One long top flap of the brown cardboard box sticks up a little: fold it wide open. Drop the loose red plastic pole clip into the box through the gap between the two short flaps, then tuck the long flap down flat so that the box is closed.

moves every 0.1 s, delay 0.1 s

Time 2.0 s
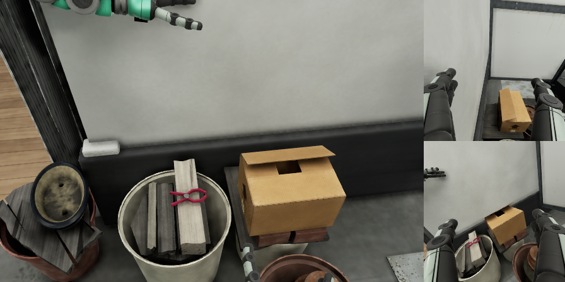C546 R533652319525509596592529473126t500425646i512574647m488574647e502587231 L489598451598518511511499401126t500575645i512426647m488426647e373545450

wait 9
L500502499500500501500t500499500i500501500m500501500
L502511495500500508500t500494500i500506500m500506500
L504522491500500515500t500488500i500512500m500512500
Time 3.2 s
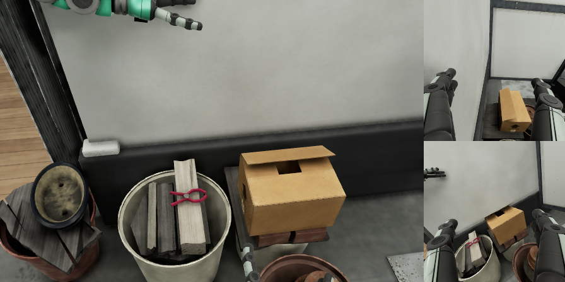C546 R533652319525509596592529473126t500425646i512574647m488574647e502587231 L489599451598519511511499401126t500575645i512426647m488426647e373545450

L506529489501500517500t500488500i500512500m500512500
L506533487502500517500t500490500i500511500m500511500
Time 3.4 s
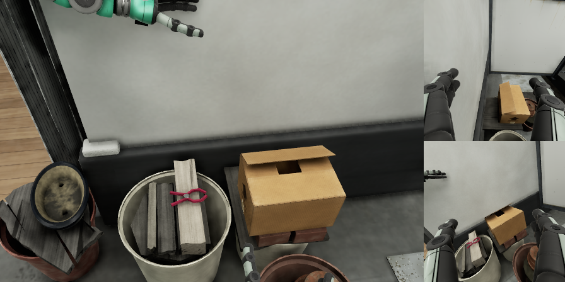C546 R533652319525509596592529473126t500425646i512574647m488574647e502587231 L490603449595529511511500401120t500569646i512432647m488432647e378540447

L506534487502500516500t500493500i500511500m500511500
L507535487502500514500t500495500i500511500m500511500
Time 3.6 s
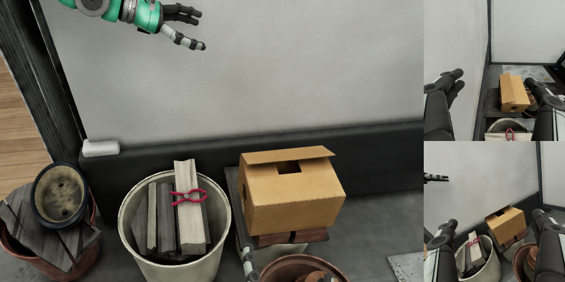C546 R533652319525509596592529473126t500425646i512574647m488574647e502587231 L491611446591540511511503401105t500562646i512440647m488440647e386536444

L508536487503500511500t500495500i500511500m500511500e549494479
L508536487504500509500t500494500i500511498m500511498
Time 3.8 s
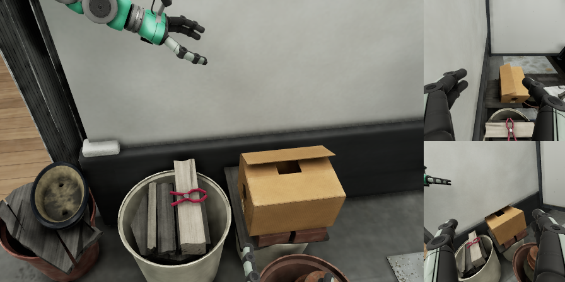C546 R533652319525509596592529473126t500425646i512574647m488574647e502587231 L493619443586550511510505401095t500558646i512446647m488446647e396533440

L507537487505500506500t500493499i500511493m500511493
L508536487506500504500t500492499i500512488m500512488
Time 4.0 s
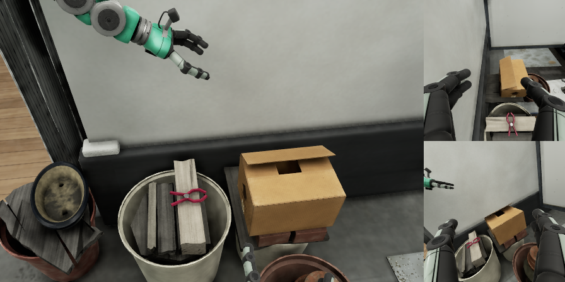C546 R533652319525509596592529473126t500425646i512574647m488574647e502587231 L494628440583555512509509401085t500555646i512453647m488453647e406534436

L508537487505501503500t500491498i500512486m500512486
L508538487505501502500t500491494i500504493m500504493
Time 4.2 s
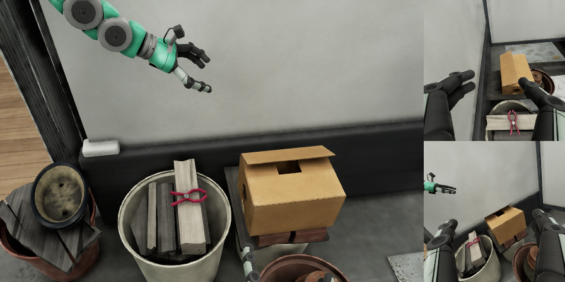C546 R533652319525509596592529473126t500425646i512574647m488574647e502587231 L496636437581557515508513401072t500550645i512461641m488461641e416538432

L508537487505501501500t500491492i500504495m500504495
L508537488505502500500t500490489e533532486
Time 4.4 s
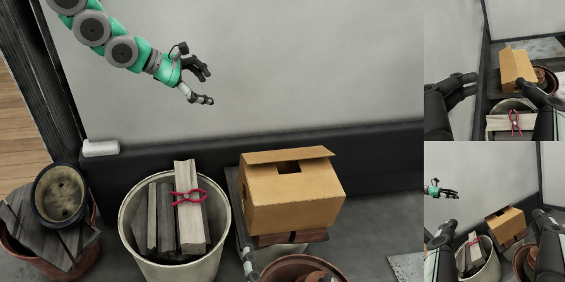C546 R533652319525509596592529473126t500425646i512574647m488574647e502587231 L499646434580557516507518402059t500543642i512467633m488467633e427547428

L509538487505503500500t500490492i500501499m500501499
L510536488505503501500t500491499i500504498m500504498
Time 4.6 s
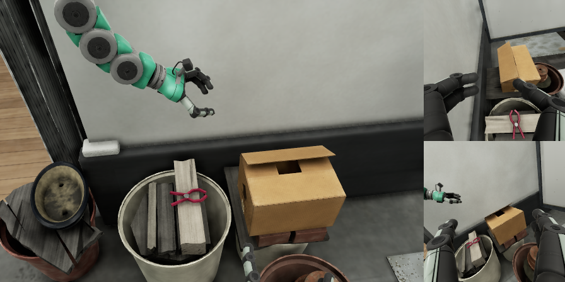C546 R533652319525509596592529473126t500425646i512574647m488574647e502587231 L500652432580557516505521402053t500538637i512469632m488469632e431551427

L510537488504503502500t500501499i500500499m500500499
L511536490504503501500t500500496
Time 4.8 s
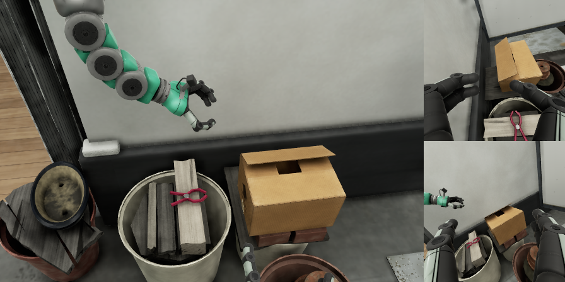C546 R533652319525509596592529473126t500425646i512574647m488574647e502587231 L502661429580557516502524403046t500532633i512469631m488469631e437558424

L512538489504503501500t500500498i500502499m500502499
L513537490505503502500t500493498i500506498m500506498
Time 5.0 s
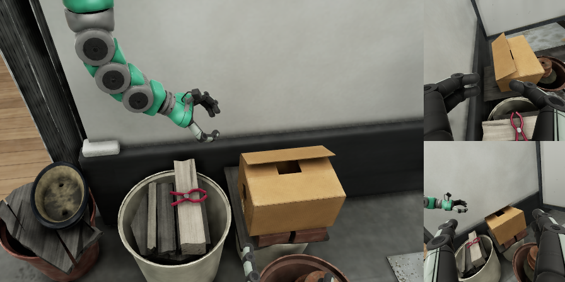C546 R533652319525509596592529473126t500425646i512574647m488574647e502587231 L505669427580557516500527404046t500533633i512470630m488470630e442566422

L514537491505503502500t500500498i500499500m500499500
L516534493505503500500t500501498i500497501m500497501
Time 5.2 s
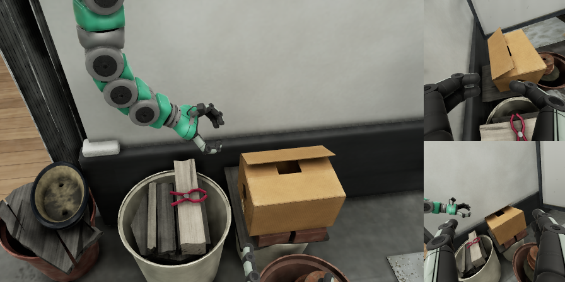C546 R533652319525509596592529473126t500425646i512574647m488574647e502587231 L508677424580558516497530405042t500531632i512472629m488472629e447574419

L516534494505503500500
L517530495504503499500
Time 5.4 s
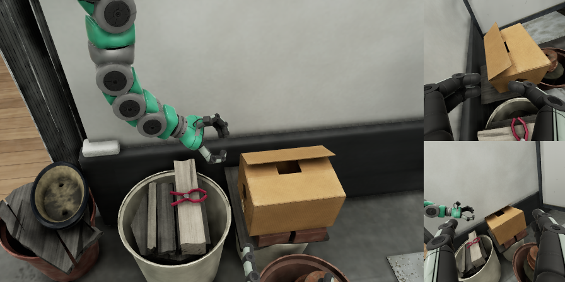C546 R533652319525509596592529473126t500425646i512574647m488574647e502587231 L511685423580558516494534406043t500531630i512471630m488471630e452582417

L517526497503502498500
L515521498503502498500
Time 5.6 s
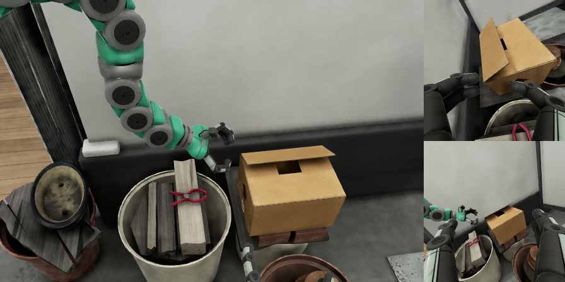C546 R533652319525509596592529473126t500425646i512574647m488574647e502587231 L515692422581557516492537407046t500532630i512469630m488469630e455589414

L508512500
L502503501
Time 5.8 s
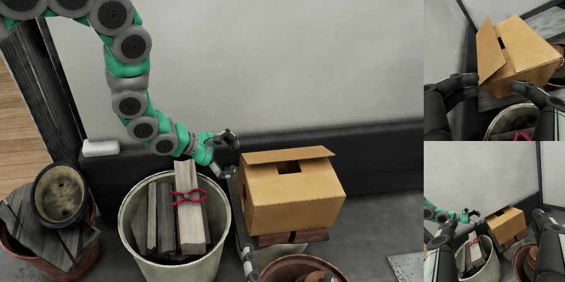C546 R533652319525509596592529473126t500425646i512574647m488574647e502587231 L519697421582555516491539408046t500532630i512469630m488469630e458595413

hold
hold
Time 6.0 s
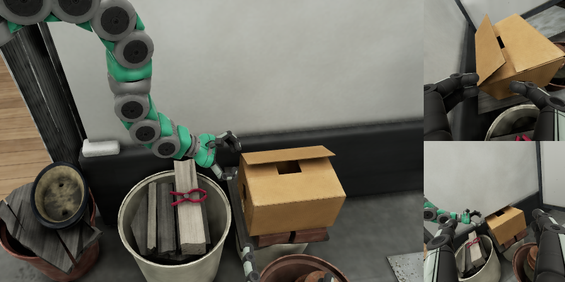C546 R533652319525509596592529473126t500425646i512574647m488574647e502587231 L519697421582555516491539409046t500532630i512469630m488469630e458596413

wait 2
L513501502
L526501503
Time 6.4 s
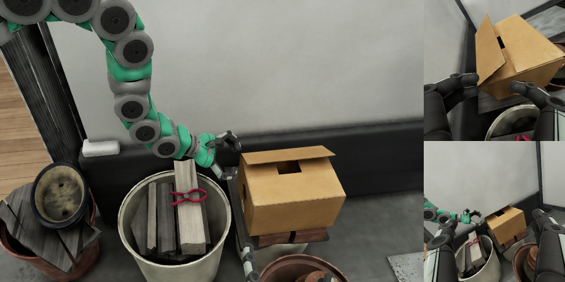C546 R533652319525509596592529474126t500425646i512574647m488574647e502587231 L519697421582555516491539409046t500532630i512469630m488469630e458596413

L530501503500500499500
L529500505
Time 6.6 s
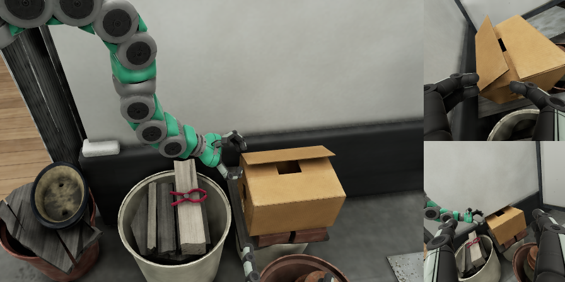C546 R533652319525509596592529473126t500425646i512574647m488574647e502587231 L525698422582555516491539409046t500532630i512469630m488469630e460597412

L520495513
L511489519498499500500
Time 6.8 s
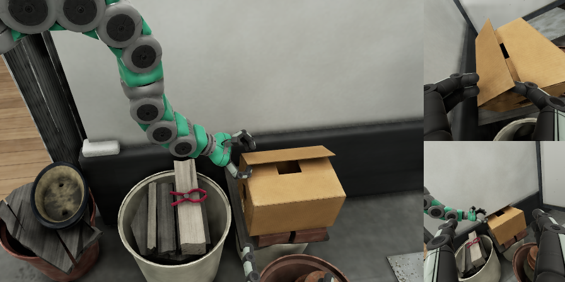C546 R533652319525509596592529473126t500425646i512574647m488574647e502587231 L532698423583554516492540409046t500532630i512469630m488469630e463598411

L503486521493495499500
L497485520487492498500
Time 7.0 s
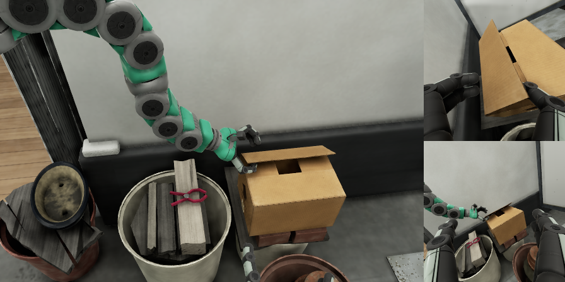C546 R533652319525509596592529473126t500425646i512574647m488574647e502587231 L534696427583554516492538408046t500532630i512469630m488469630e463596414

L494487520485490497500
L494489522485490497500
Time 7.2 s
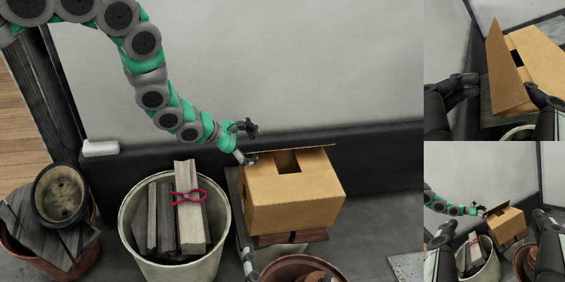C546 R533652319525509596592529474126t500425646i512574647m488574647e502587231 L533692433582554515500527404046t500532630i512469630m488469630e460592420

L494493523485490497500
L494497523485490497500
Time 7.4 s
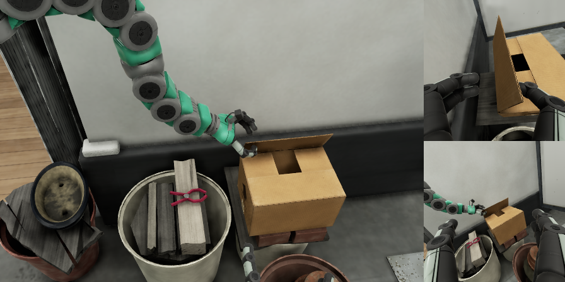C546 R533652319525509596592529474126t500425646i512574647m488574647e502587231 L532689438583554516508515402046t500532630i512469630m488469630e457590424

L493502524485490497500
L493505524485490497500
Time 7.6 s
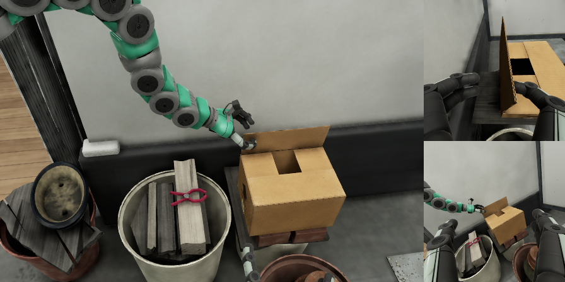C546 R533652319525509596592529474126t500425646i512574647m488574647e502588231 L531689441583554516514507401046t500532630i512469630m488469630e456590427

L494509523485490497500
L495512522486490497500
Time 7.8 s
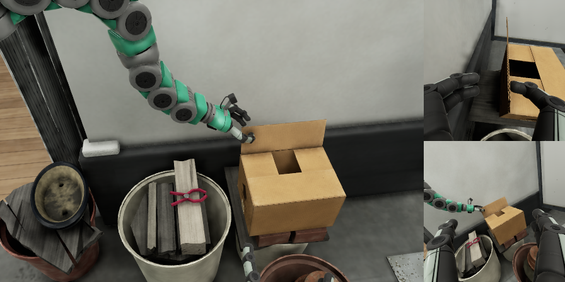C546 R533652319525509596592529473126t500425646i512574647m488574647e502587231 L530690447583554516522495403046t500532630i512469630m488469630e454592431

L495515520486491497500
L496516517487492498500
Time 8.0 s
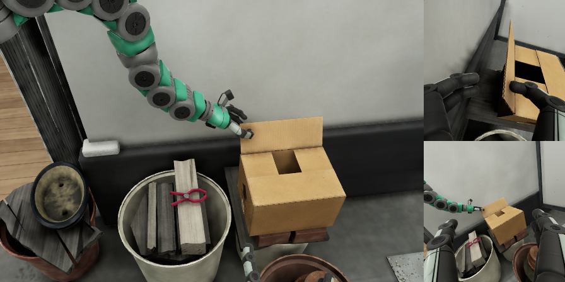C546 R533652319525509596592529473126t500425646i512574647m488574647e502587231 L528694453583554516530481407046t500532630i512469630m488469630e452597436

L497511510492494499500
L499503502
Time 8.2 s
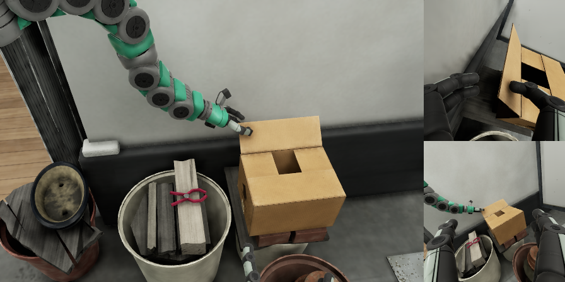C546 R533652319525509596592529473126t500425646i512574647m488574647e502587231 L527696456582554515534473410046t500532630i512469630m488469630e451598437

hold
hold
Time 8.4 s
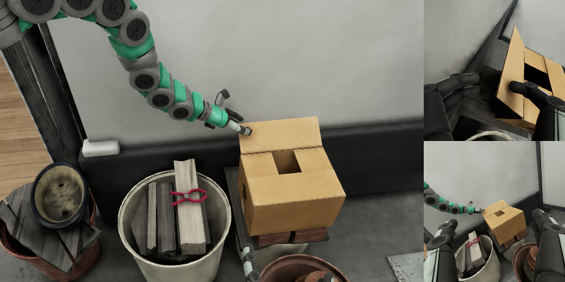C546 R533652319525509596592529473126t500425646i512574647m488574647e502587231 L527697456582555516536471411046t500532630i512469630m488469630e451599438

hold
hold
L484497495498499504500
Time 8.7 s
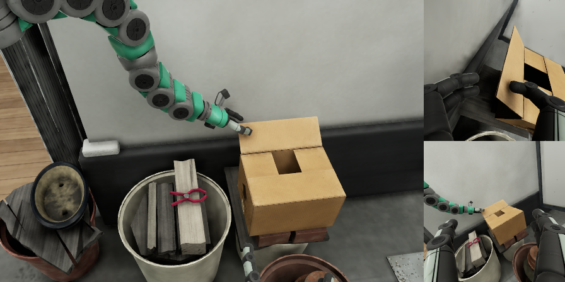C546 R533652319525509596592529473126t500425646i512574647m488574647e502587231 L527697456582554516536471411046t500532630i512469630m488469630e451599437

L468495490496498509500
L463496486496499513500
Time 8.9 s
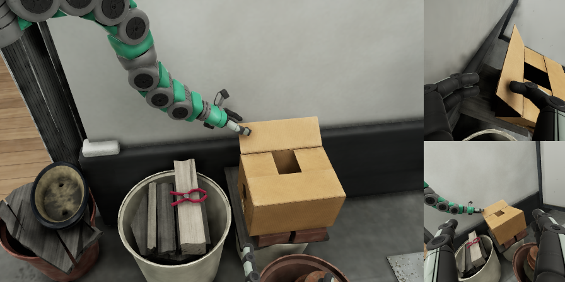C546 R533652319525509596592529474126t500425646i512574647m488574647e502587231 L525697456581556516537471412046t500532630i512469630m488469630e450597438

L464499484498500517500
L465501480499502518500
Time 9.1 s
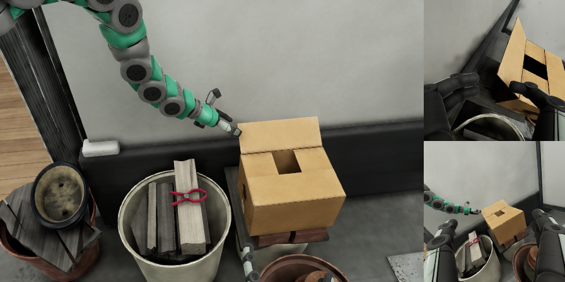C546 R533652319525509596592529474126t500425646i512574647m488574647e502588231 L516696453576564515541472413046t500532630i512469630m488469630e448590438

L468504478499504519500
L471506477499505519500
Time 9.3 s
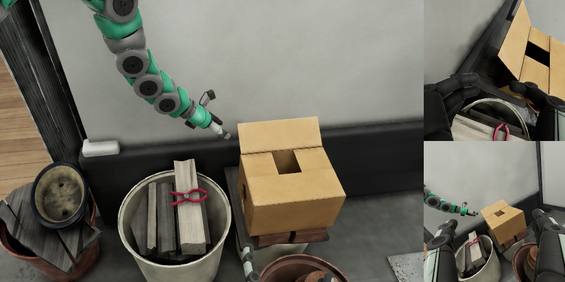C546 R533652319525509596592529474126t500425646i512574647m488574647e502588231 L508696448567573514543477413046t500532630i512469630m488469630e447584436

L472509476499506518500
L473513474499507518500
